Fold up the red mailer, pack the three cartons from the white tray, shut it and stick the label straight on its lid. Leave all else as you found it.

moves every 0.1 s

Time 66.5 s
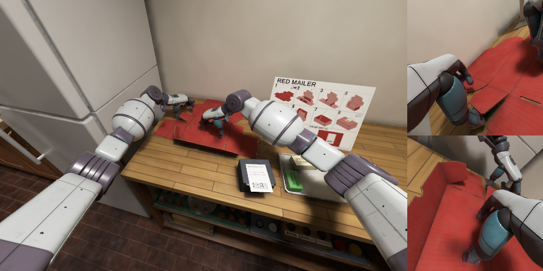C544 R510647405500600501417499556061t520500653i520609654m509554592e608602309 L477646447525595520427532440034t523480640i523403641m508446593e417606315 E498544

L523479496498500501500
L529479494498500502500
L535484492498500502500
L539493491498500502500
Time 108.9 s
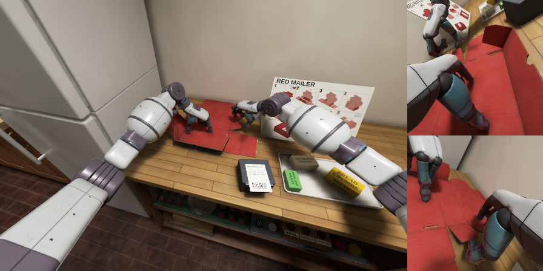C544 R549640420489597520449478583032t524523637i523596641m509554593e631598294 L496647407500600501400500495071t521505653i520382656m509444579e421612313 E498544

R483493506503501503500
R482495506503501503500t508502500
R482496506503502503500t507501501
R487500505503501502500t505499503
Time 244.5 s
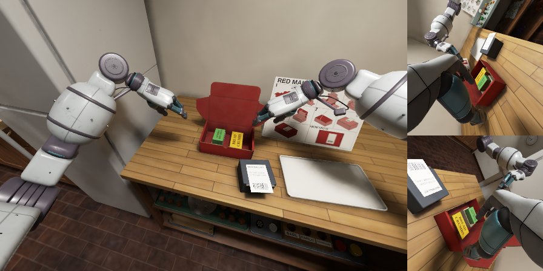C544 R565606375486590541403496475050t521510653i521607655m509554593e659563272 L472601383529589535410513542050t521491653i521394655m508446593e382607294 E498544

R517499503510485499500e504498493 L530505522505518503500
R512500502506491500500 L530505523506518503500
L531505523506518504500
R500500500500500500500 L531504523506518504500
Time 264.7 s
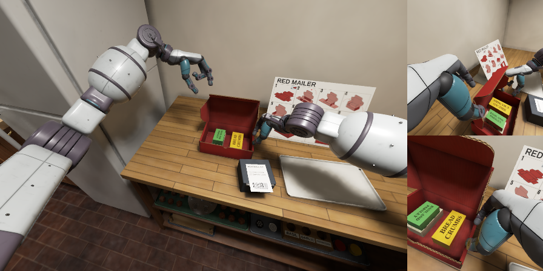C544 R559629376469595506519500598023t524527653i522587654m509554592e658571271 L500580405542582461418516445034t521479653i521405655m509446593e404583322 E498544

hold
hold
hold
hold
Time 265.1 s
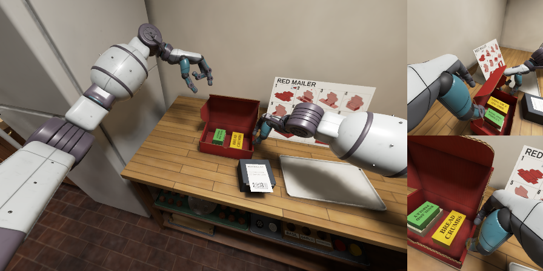C544 R559629376469595506519500598023t524527653i522587654m509554592e659571271 L499580405541582460417515446034t521479653i521405655m509446593e406581323 E498544

L500503504
hold
L500504505
L501505507
L501505507
hold
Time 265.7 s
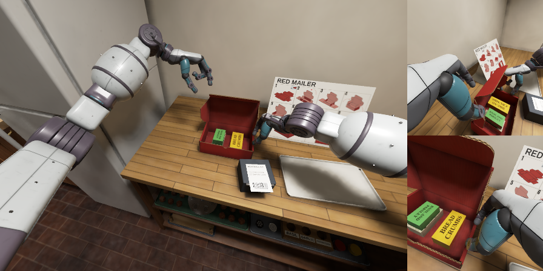C544 R559629376469595506519500598023t524527653i522587654m509554592e659571271 L499580406541582460417515446034t521479653i521405655m509446593e407581323 E498544

hold
L499516510501501499500
L498529516502503499500
L499538519503504499500
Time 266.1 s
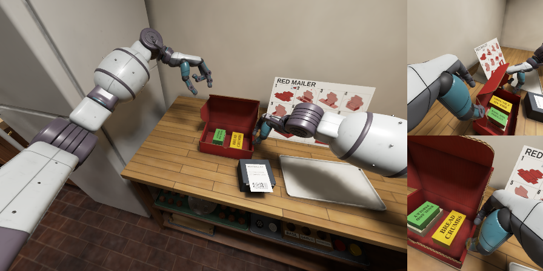C544 R559629376469595506519500598023t524527653i522587654m509554592e659571272 L499585409541582460416516447034t521479653i521405655m509446593e409582324 E498544

L502534517504504500500t500499500i500501500
L512532508503505500500t500495499i501505499m500500499
L519530499503505501500t500498500i500502500m499500500e510510500
L519523493503501499500i500501500e500515494
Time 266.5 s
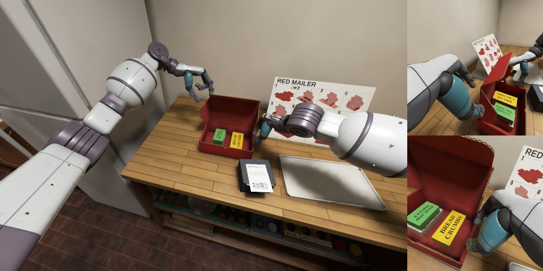C544 R559628376469595506519500598023t524527653i522587654m509554592e659571271 L503597411539584461413519454029t522476653i522408654m509446592e414586324 E498544

L513515492503497496500t500495500i500506500m500500499e490521488
L506509491502493493500t500499500i500501500m501500500
L504509490501492491500t500497500i501504500m500500501
L503506490501491490500t500499500i500502500
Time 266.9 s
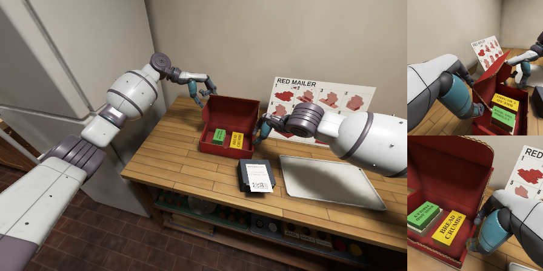C544 R559628376469595506519500598023t524527653i522587654m509554592e659571271 L507601407547582468418527449026t521474653i522410655m509446593e409595318 E498544

L504506489501493490500t501494499i501508499m500500498
L502508486505498491500t501493499i501508499m500500496
L500510482509505492500t501495499i501505499
L498513479512510492500t501494499i501504499m500500496
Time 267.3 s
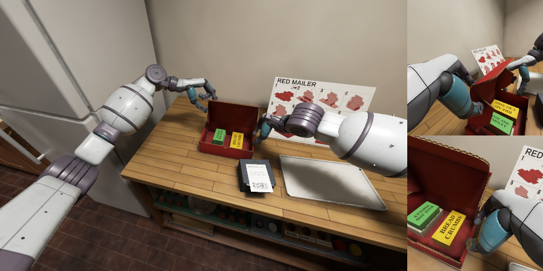C544 R559628376469595506519500598023t524527653i522587654m509554592e659571271 L508602401558578475424540449019t521471653i523416654m508446589e404606310 E498544

L498516478513512493500t500495500i500503500
L499518478514514493500t500499500i500501500m500500501
L500520478514515494500t500502500i500499500
L501523479514516495500t500502500i500498500
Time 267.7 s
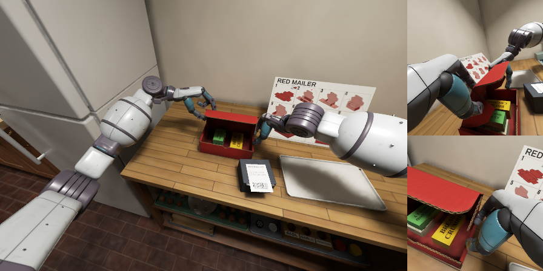C544 R559629376469595506519500598023t524527653i522587654m509554592e659571271 L506607391562576481422556472020t521471653i523416654m509446589e404614303 E498544

L501524482512515497500t500501500i500498500e504511492
L501517490508510498500t500501500i500498500
L501509497t500502500i499497500
Lt500502500
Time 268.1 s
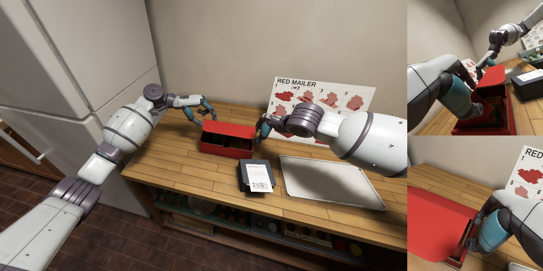C544 R559629376469595506519500598023t524527653i522587654m509554592e659571271 L506613386562576483422561489023t521474653i523414654m509446589e405618301 E498544

L501504502t501502500i500498501
hold
hold
hold
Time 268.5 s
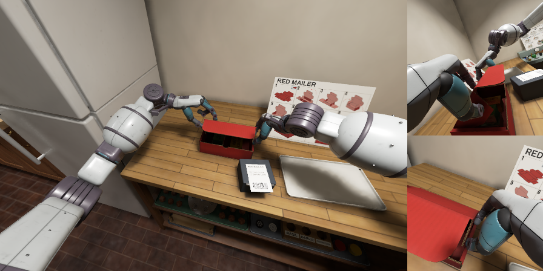C544 R559629376469595506519500598023t524527653i522587654m509554592e659571271 L506613386562576482422561490027t521476653i522410655m509446589e405618301 E498544

L501501503497500508500t501499500
L501498502495501516500i500501499
L501494502495501520500t501503500i499496499m500500501
L501496502495501520500t501501500i499497500m500500502
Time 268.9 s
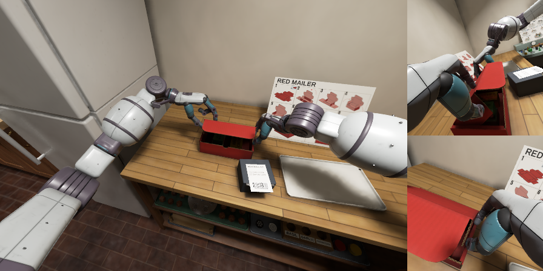C544 R559629376469595506519500598023t524527653i522587654m509554592e659571271 L506612385548585478412547488029t521478653i522409654m509446590e403611306 E498544

L501496502495500520500t501504500i499494500m500500502
L501496502494500520500m500500502
L502496502492498519500t500504500i500493500
L503495502490496518500t500502500i500496500
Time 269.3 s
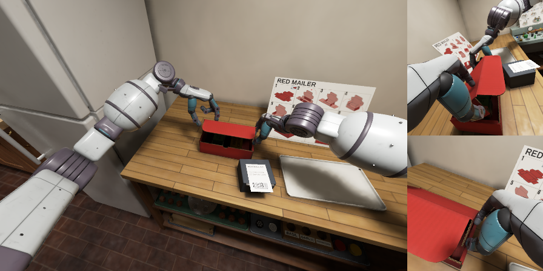C544 R559629376469595506519500598023t524527653i522587654m509554592e659571271 L505610385525592471403521484037t522481653i521402654m509446592e404599314 E498544

L504496502489494517500t500503500i500494500
L504496502489493516500i500497500e508474516
L504497503489493516500t499503500i500496500m500499501
L503496503489494516500
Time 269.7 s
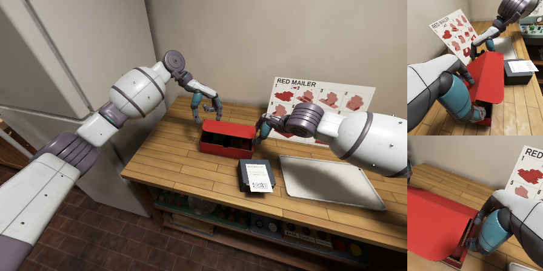C544 R559629376469595506519500598023t524527653i522587654m509554592e658571271 L505607384507591458404495474043t522484653i521396654m509446592e407589320 E498544

L504497502488494516500t500504500i501497500
L504498502489493515500t500501501i501500501
L508499499493489512500
L512500497497484510500t500498500i500502500
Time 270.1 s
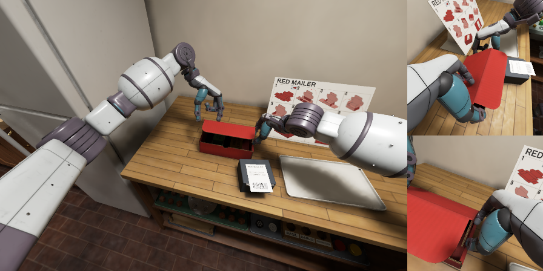C544 R559629376468595506519500598023t524527653i522587654m509554592e658571271 L507605383495584446410472466046t521487654i521394655m509445593e413582325 E498544

L514501495500482508500i500504500
L515501495501481508500t500498500i500504500
L515501495502482507500
L515501494504483506500t501492500i501508500m500500497e491496499
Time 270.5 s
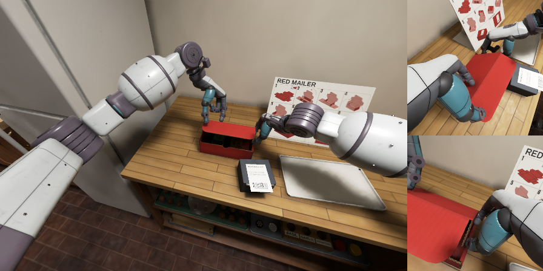C544 R559629376469595506519500598023t524527653i522587654m509554592e659571271 L513604380499584446426463444042t521484653i521398655m509445593e411581325 E498544

L514501493508485504500t501484498i502515499m500501496
L514501492513487504500t501483497i502516498m500501496
L514501492515488503500t500504500i500499500m500500502
L514502492516489503500t499509502i499494501
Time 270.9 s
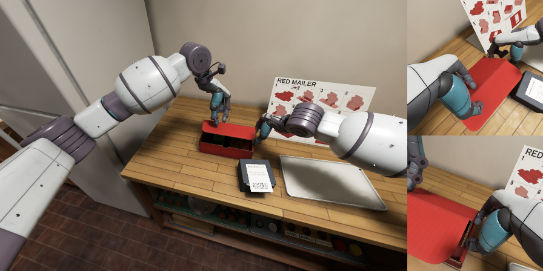C544 R559628376469595506519500598023t524527653i522587654m509554592e659571271 L518604376503592460441470425021t522471652i523411654m509446590e406580323 E498544

L512503493516490502500i498492501
L510504494517491500500t500503500i499496500
L505506496517494495500
L501509498517498492500
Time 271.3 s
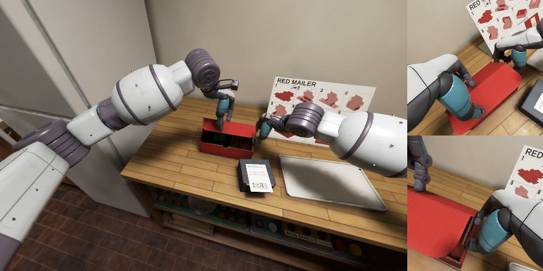C544 R559628376468595506519500598023t524527653i522587654m509554592e658571271 L522604374508598484451489413035t521480653i521402655m509446592e402582321 E498544

L497512500517500490500i500502500
L498513503517501490500
L500518508516501490500e479525476
L502522513514501492500t499499500
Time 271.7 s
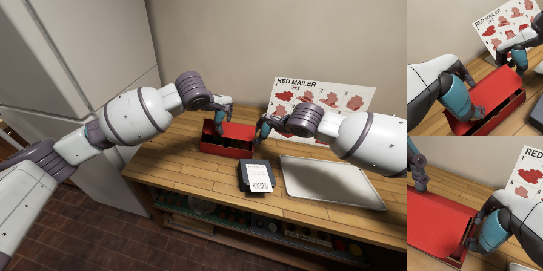C544 R559629376469595506519500598023t524527653i522587654m509554592e659571271 L523608375521598506451516414036t522481653i521404655m509446592e393592313 E498544

L503528518505500497500i500501500
L504530520496500502500t499497500
L504522517494500503500
L502513510t499498500i500501500
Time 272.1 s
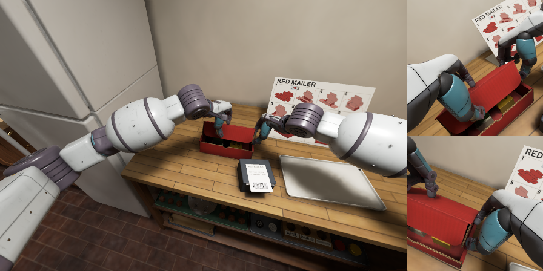C544 R559629376469595506519500598023t524527653i522587654m509554592e658571271 L524617380521597507451517414036t522482653i521404655m509446592e395595312 E498544

L500506505t500495500i501505500m500500499
Lt500493500i501506500m500500496
hold
L499509503501500499500m500500496
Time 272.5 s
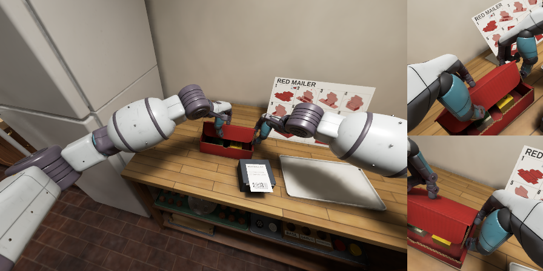C544 R559629376469595506519500598023t524527653i522587654m509554592e659571272 L524617380521597507451517414035t522481653i522405655m509445589e395595312 E498544

L497516499504500498500m500500496
L495522494505500498500t500496499i500503499m500500496
L495524491504499500500t500497500i500502500
L496520489503498504500t500498500i500502500
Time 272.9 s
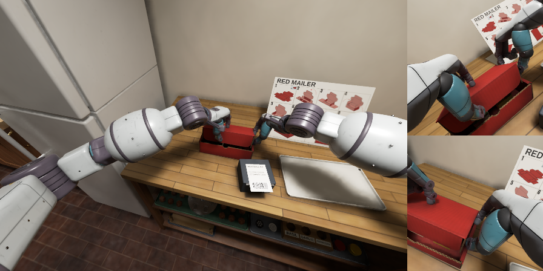C544 R559629376469595506519500598023t524527653i522587654m509554592e659571272 L523622378524596514452524416036t522481653i522403655m509445585e392601307 E498544

L497513487504495510500t499496500i500506500m500500501e503502501
L497508485501495513500t499493499i500510499m500500501
L497506484494497512500
L497509485487499510500i501510499
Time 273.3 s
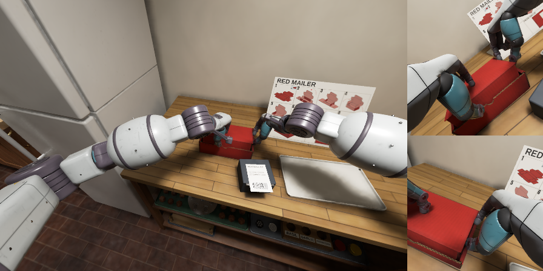C544 R559629376468595506519500598023t524527653i522587654m509554592e658571271 L521624371511598517454520413031t521476653i521403655m509445585e394600308 E498544

L497511488485499509500t500503500i500502500m500500507
L499510494489500507500
Lm500500506
Li500501500
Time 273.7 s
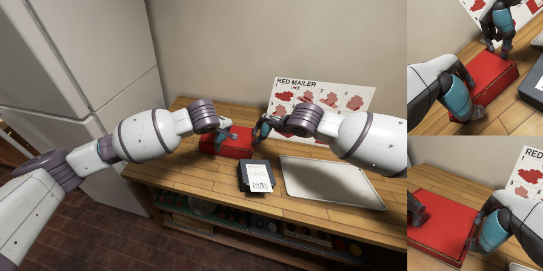C544 R559629376469595506519500598023t524527653i522587654m509554592e658571271 L520627366502600503453504412033t521479653i521404655m509446592e397598311 E498544

L500502503500500500500
L500505502498500501500
L499508501496500502500
L499511501496500502500
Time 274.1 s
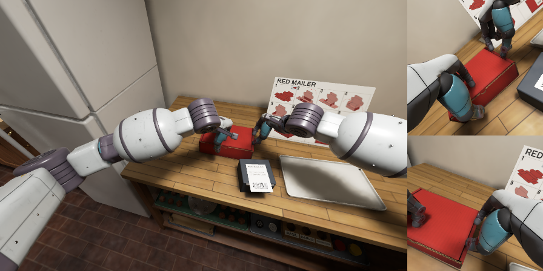C544 R559629376469595506519500598023t524527653i522587654m509554592e658571271 L520627366501600502453502412033t521479653i521404655m509446593e398598312 E498544

L500512501
L500510501
hold
Li501502500
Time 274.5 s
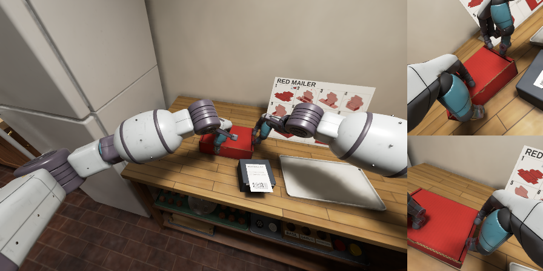C544 R559629376469595506519500598023t524527653i522587654m509554592e659571272 L520629366501600501453501412034t521479653i521403655m509446593e397598311 E498544

Li501503500
hold
R498515502 L501503502i501503500
R498501502501500499500 L501490502i501504500
R498490503501499499500 L501480502
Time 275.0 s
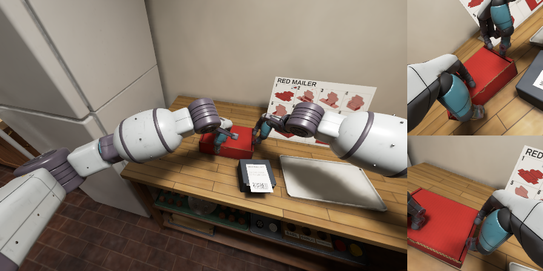C544 R559628375469595506519500598024t523527653i522589654m509554592e658571270 L520626365500600500453500412032t521479653i522406655m509446593e398598311 E498544

R498488503 L501481502i500501500e507502502
Rt499499500m500501501 Li500499500e512519494
Li499498500e515531488
Le516531487
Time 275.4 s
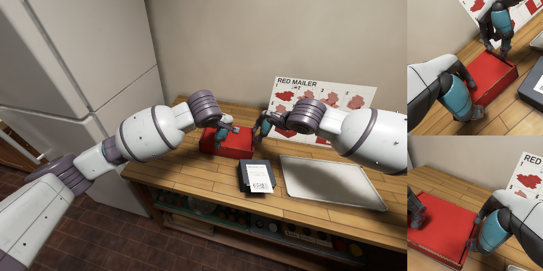C544 R558625376469595507518499598026t522526653i522590654m509555592e659570271 L520622365500600500453500412033t521479653i522405655m509446593e401603310 E498544

Le517530487
Le518530487
Le519529486
Rt500501500i500501500 Le521528486
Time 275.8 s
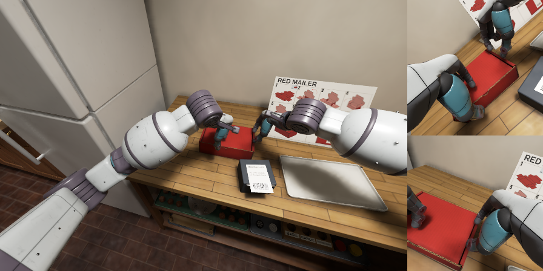C544 R558625376469595507518499598026t522526653i522590654m509555592e658570270 L520623365500600499453500412033t521479653i521405655m509446593e408615304 E498544

R500496501500495499500t499504500i500498501 L502494494502498500500t500497500i500504500e518521489
R501490504500488498500t499506500i500497501 L505483486505494500500t500493500i501507500
R502485507501482498500t500505500i501495500 L510478476509491499500t500490500i501510500
R502488507501480498500t500501500 L513483469511488499500t500498500i500503500m500500499
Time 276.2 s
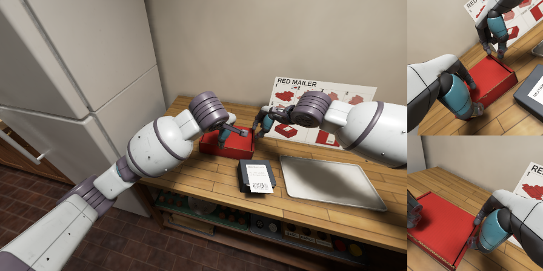C544 R558621377471596502501498600019t521531653i523587655m509555592e659568271 L522616359502600508461508408021t521471653i522413655m509446593e414620302 E498544

R501492507500479498500t501505499i501493499m500500499 L516490464512486498500t501490498i502510498m500500497
R501494508500479498500t500501500i500498500m500500501 L516491463513486498500t500501500i500502500m499500500
R502495508500480498500t500502500i500498500m499500500 L516493463513486498500t500498501i500501501m500500501
R501496508501480498500t500506499i500494499m500500497e497494509 L516492463513486498500t500500501i499500500e526509499
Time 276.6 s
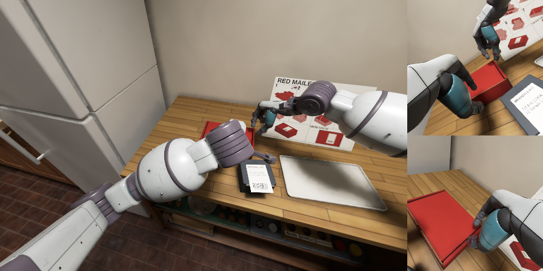C544 R559618380475597495472498596015t521533653i523583655m508555592e659566272 L528612346502597525480525405018t522470653i523415655m508446592e422626299 E498544

R501496508501480498500t500499500i500501500m500500501 L517493462513486498500t501488498i502512497m500500497e529507501
R501496508500479498500m500500501 L518493460514487498500t500499500i500501500m500500501e532508500
R501497507500479498500m500500502 L519495456515490498500t500496499i500503500m500499500e538521485
R500497507500480498500 L521497451517494497500t499505501i499494502m500500502e538533469
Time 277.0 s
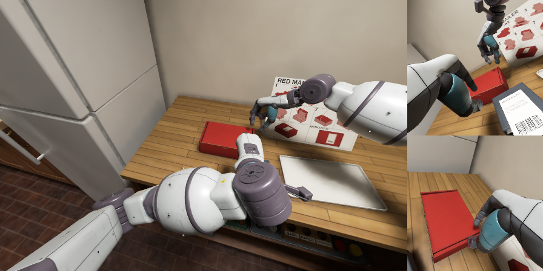C544 R560616383480597489446498584016t521532653i523584655m509555593e656564277 L534609330501590544497544410010t522464652i523420654m509445592e434631297 E498544

R500497507501480497500 L521501448518499497500e530541454
R500495507501480497500 L520504449518504498500e517542445
R500495507500479497500 L518507452517508499500e502538441
R500496507500479497500 L516508456515511499500e489529449
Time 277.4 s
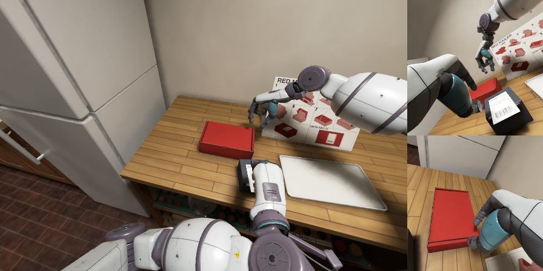C544 R560614386487598486425499566017t521532653i523584655m509555593e652565284 L542609312507577563494564423016t521468653i523417655m509446593e442647277 E498544

R500497507500480497500 L515509459515513498500
R500498507500480498500 L515510460515514498500
R500497508500480498500 L512508469511511499500
R500497508500480497500 L507505484505506500500e489499501
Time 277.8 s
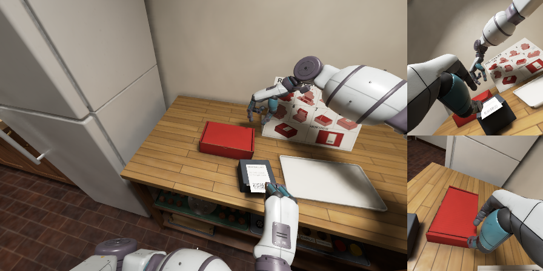C544 R561613388494599484409501542017t521532653i523584655m509555593e646567292 L548611299518565574484576437016t521468653i523417655m509446593e435651268 E498544

R500497506500485497500
R500499503500492498500 L501501500500501500500
hold
hold
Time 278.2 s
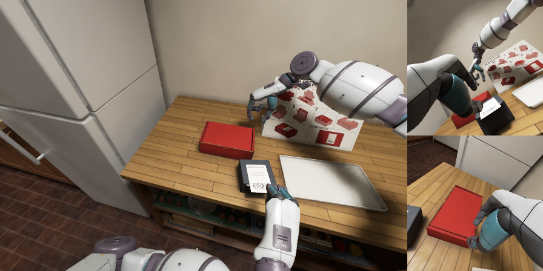C544 R561613389498599484405503532017t521532653i523584655m509555593e642567296 L548611298519565574484576437016t521468653i523417655m509446593e434650268 E498544

hold
hold
hold
L500500500
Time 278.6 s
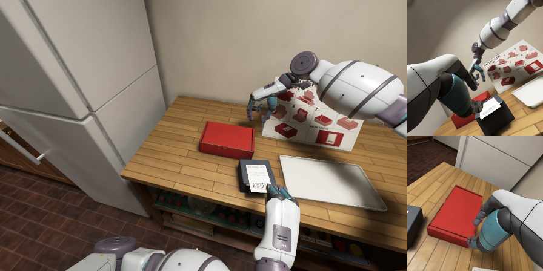C544 R561613389498599484405503532017t521532653i523584655m509555593e642567296 L548611298519565574484576437016t521468653i523417655m509446593e434650268 E498544

L499499498
L499498497
hold
hold
hold
